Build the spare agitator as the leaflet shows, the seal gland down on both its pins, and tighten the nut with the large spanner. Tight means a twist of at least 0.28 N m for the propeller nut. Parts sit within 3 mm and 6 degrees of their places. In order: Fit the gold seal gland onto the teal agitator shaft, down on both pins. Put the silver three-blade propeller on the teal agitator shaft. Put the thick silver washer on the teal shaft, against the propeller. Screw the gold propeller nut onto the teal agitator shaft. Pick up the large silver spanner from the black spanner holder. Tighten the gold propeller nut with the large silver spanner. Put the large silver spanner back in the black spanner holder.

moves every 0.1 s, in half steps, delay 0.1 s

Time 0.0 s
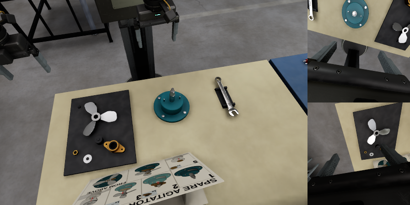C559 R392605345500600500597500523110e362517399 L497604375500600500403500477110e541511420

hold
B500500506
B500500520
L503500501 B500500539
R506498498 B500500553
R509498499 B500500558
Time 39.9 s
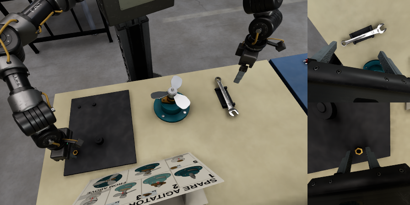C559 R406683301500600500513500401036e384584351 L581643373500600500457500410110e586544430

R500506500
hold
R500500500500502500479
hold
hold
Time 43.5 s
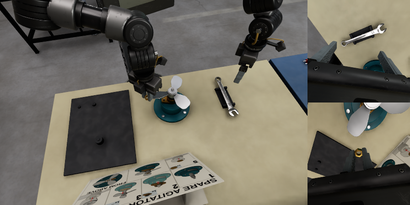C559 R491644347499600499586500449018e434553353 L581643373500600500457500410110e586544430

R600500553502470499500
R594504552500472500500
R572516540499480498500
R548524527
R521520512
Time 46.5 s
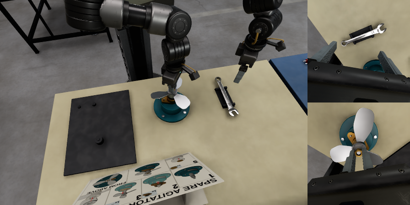C559 R511650359500600500439500421018e454560358 L581643373500600500457500410110e586544430

R500504500500622500500e500500500
R500504500500620500500
R500504500500622500500e501496502
R500504500500620500500
R500504500500620500500e501496502
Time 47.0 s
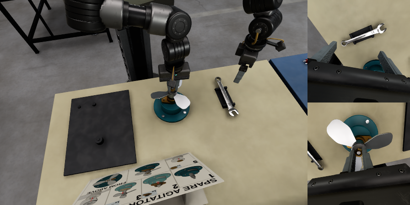C559 R511651359500600500401500511018e454560358 L581643373500600500457500410110e586544430

R500504500500622500500
R500504500500620500500e501496502
R500504500500622500500
R500504500500620500500e500500500
R500504500502620499500e499502498
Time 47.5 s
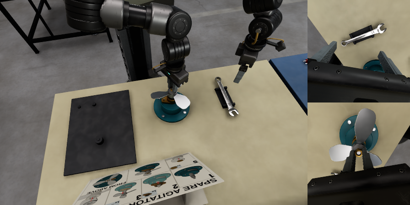C559 R511651359500600500457500590018e454561358 L581643373500600500457500410110e586544430

R500504500500622500500e501496502
R500504500500622500500e500502500
R500504500500622500500e499506498
R500504500500620500500e499504498
R500504500500614500514
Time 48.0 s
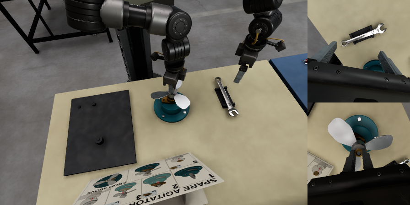C559 R511651359500600500545500589018e454560358 L581643373500600500457500410110e586544430

R500504500500578500510
hold
hold
R500500500500494500500
R500498500500456500500e501484504
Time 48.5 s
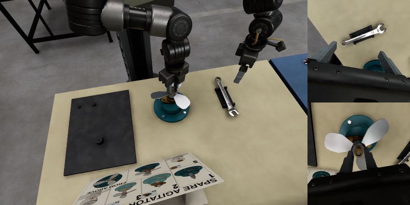C559 R511651359500600500578500563028e454562357 L581643373500600500457500410110e586544430

R500498500500414500500
R500498500500388500500
R498500501500382500500e505472511
R500500500500382500500
R500500500500382500500
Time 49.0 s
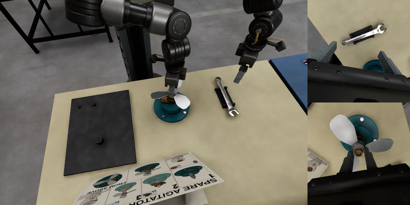C559 R511651359500600500513500599028e455558359 L581643373500600500457500410110e586544430

R501498502500382500500e506472513
R500498500502380499500
R500498500500380500500
R500500500500380500500e510472518
R499500503500382500500e507478514
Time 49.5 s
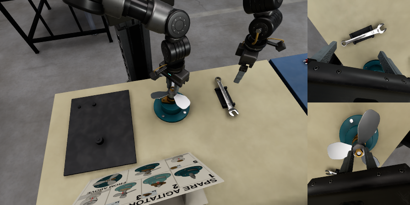C559 R511651359500600500417500555028e457550363 L581643373500600500457500410110e586544430

R498500501500382500500
R500500500500382500500e499500498
R499500498500382500500
R500500500500382500500e498504497
R500500500500382500500
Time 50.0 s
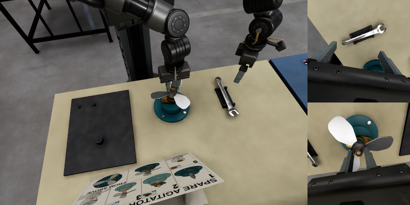C559 R511651359500600500408500460028e458548364 L581643373500600500457500410110e586544430

R500498500500380500500e496502498
R500498500500382500500e498504497
R500500500500380500500
R500500500500382500500e500500500
R500500500500382500500
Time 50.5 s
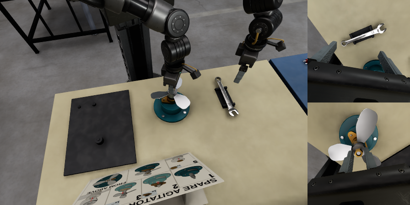C559 R511651358500600500485499401028e458548364 L581643373500600500457500410110e586544430

R500498500500382500500e495504496
R500500500500380500500
R500500500500382500500e498504497
R498500501500382500500e498504497
R501498502500388500500e498504497
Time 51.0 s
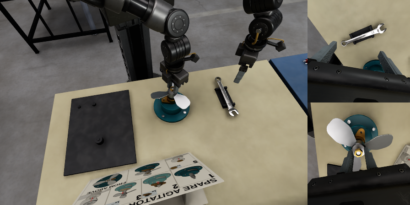C559 R511651359500600499575500434028e458548364 L581643373500600500457500410110e586544430

R500500500500424500500
hold
hold
R498500501501500502487
hold
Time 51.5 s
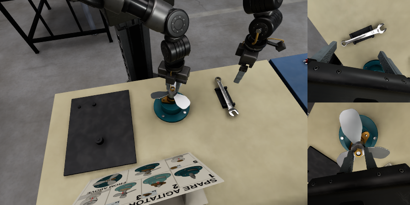C559 R511651359500600500593500463027e458548364 L581643373500600500457500410110e586544430

R500500500500500500500
hold
hold
hold
R500500500500544500500
R500500500500588500500
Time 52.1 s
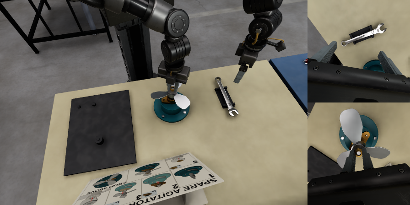C559 R511651359500600500589500455018e458549364 L581643373500600500457500410110e586544430

R500500500500614500500
R500500500500616500500
R500500500500616500500
R500500500500616500500
R500500500500616500500
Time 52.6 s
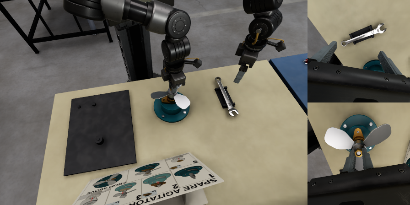C559 R511651359500600500513500401018e455556360 L581643373500600500457500410110e586544430

R500500500500616500500
R500500500500616500500e494520492
R500500500500616500500
R500500500500618500500e499504498
R500500500500616500500
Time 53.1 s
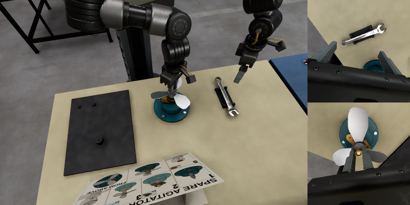C559 R511651359500600500424500435018e454561358 L581643373500600500457500410110e586544430

R501500502498616501500e501496502
R501500502500616500500e500500500
R501500502500616500500e501496502
R501500502500616500500e500500500
R501500502500616500500e501496502
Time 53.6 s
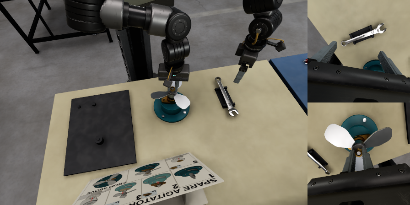C559 R511651359500600500404500527018e454560358 L581643373500600500457500410110e586544430

R501500502500616500500e500500500
R501500502500616500500e499504498
R500500500500616500500e500500500
R500500500500616500500e500500500
R500500500500616500500e501496502
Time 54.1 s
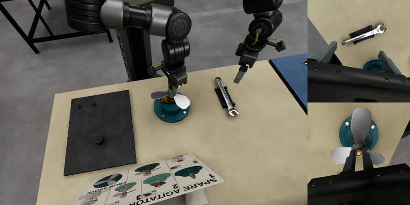C559 R511651359500600500470500595018e454560358 L581643373500600500457500410110e586544430

R500500500500616500500e500500500
R500500500500616500500e501496502
R500500500500616500500
R500500500500608500515
R500500500500572500510
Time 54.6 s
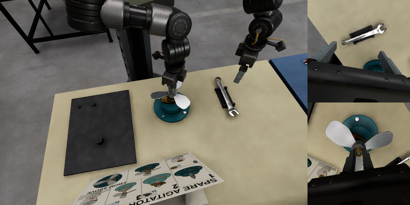C559 R511651359500600500562500579023e454562357 L581643373500600500457500410110e586544430

R500500500500532500500
hold
hold
hold
R500500500500492500500
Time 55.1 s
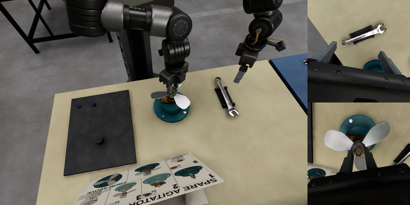C559 R511651359500600500572500569028e454563357 L581643373500600500457500410110e586544430

R500500500500454500500e503486505
R500500500500412500500
R500498500500388500500
R498498501500382500500e505470511
R498500501500382500500
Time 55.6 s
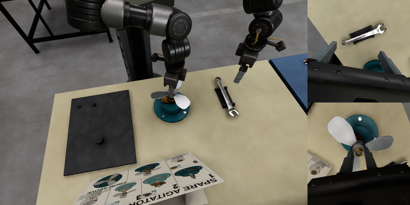C559 R511651359500600500512500599028e455558359 L581643373500600500457500410110e586544430

R500500500500382500500
R501500502500382500500
R500498500500380500500e507470514
R500498500500382500500
R500498500500380500500
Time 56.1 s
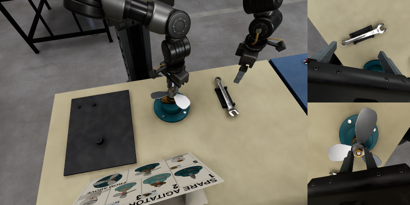C559 R511651359500600500423500563028e457552362 L581643373500600500457500410110e586544430

R498500501500380500500
R498500501500382500500
R500500500500382500500e502490506
R500500500500382500500e500500500
R500500500500382500500e495504496
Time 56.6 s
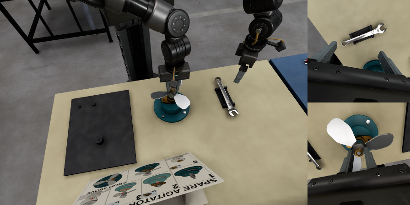C559 R511651359500600500405500468028e458549364 L581643373500600500457500410110e586544430

R500500500500380500500
R500500500500380500500e499502498
R500498500500380500500
R500500500500382500500e498504497
R500500500500382500500
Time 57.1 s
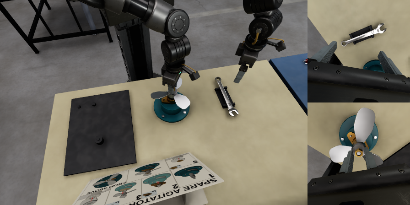C559 R511651359500600499477499403028e458548364 L581643373500600500457500410110e586544430

R500500500500382500500e498504497
R500498500500380500500e498504497
R498500501500382500500
R500500500500380500500e500500500
R500500500500382500500
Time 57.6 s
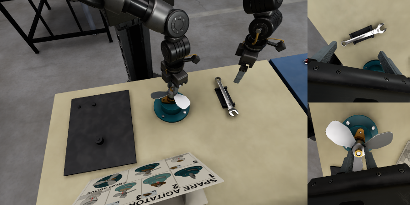C559 R511651359500600499570499428028e458548364 L581643373500600500457500410110e586544430

R500500500501388502500
R497500499500426500500
R500498500
R500498500500494500500
R500500500500500500487
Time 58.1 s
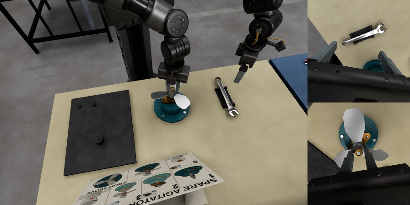C559 R511651359500600500597500474028e459546365 L581643373500600500457500410110e586544430

hold
hold
hold
hold
hold
R500500500500500500500
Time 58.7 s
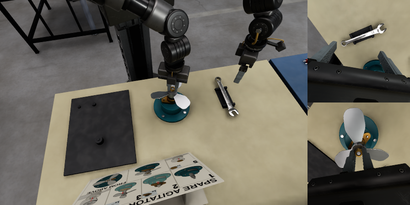C559 R511651359500600500597500474018e459546365 L581643373500600500457500410110e586544430

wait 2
R500500500500544500500
R500500500500590500500
R500500500500616500500
R500500500500618500500
R500500500500618500500
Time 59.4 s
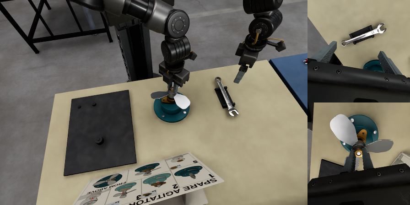C559 R511651359500600500558500419018e457551362 L581643373500600500457500410110e586544430

R500500500500618500500
R500500500500618500500
R500500500500618500500
R500500500500618500500
R500500500500618500500
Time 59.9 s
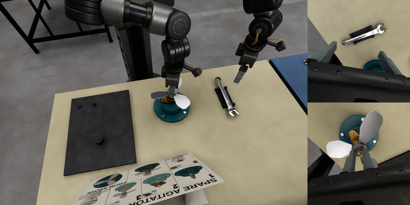C559 R511651359500600500464500407018e455558359 L581643373500600500457500410110e586544430

R500500500500618500500
R500500500500618500500e499506498
R500500500500618500500
R501500502500618500500e502492503
R500500500500618500500
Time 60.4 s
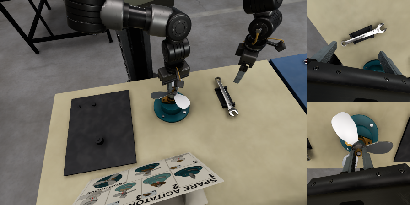C559 R511652359500600500402500481018e454561357 L581643373500600500457500410110e586544430

R501500502500618500500e501496502
R500500500500620500500e500500500
R500500500500618500500e501494502
R500500500500618500500e503500501
R500500500500618500500e501496502
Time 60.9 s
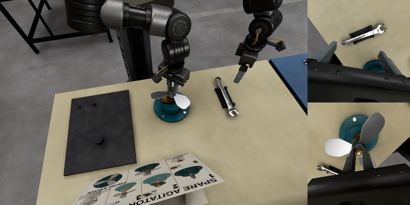C559 R511652359500600500431500573018e454561358 L581643373500600500457500410110e586544430

R500500500500618500500e501498502
R500500500500618500500
R500500500500618500500e503502501
R500500500500618500500e503502501
R500500500500618500500e502492503
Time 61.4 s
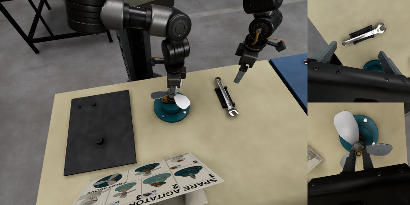C559 R511652359500600500524500597018e454561358 L581643373500600500457500410110e586544430

R500500500500612500514
R500500500500574500510
hold
hold
R500500500500492500500
